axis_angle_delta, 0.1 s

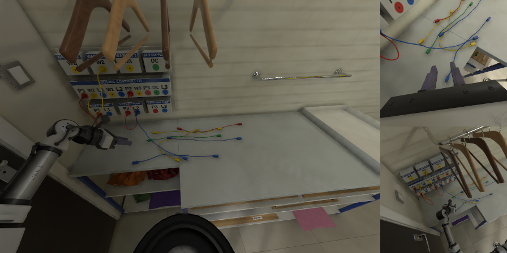R 682 246 158, 39 -56 -73, -70 -70 16, 32. Base. Camera 253 -9 610, 74 -8 -67, -11 -99 0

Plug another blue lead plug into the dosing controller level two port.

position: -3.0 -3.7 -1.2; rotation: 0.03 -0.10 -0.99 15.8
base: 0.0 0.0 0.0
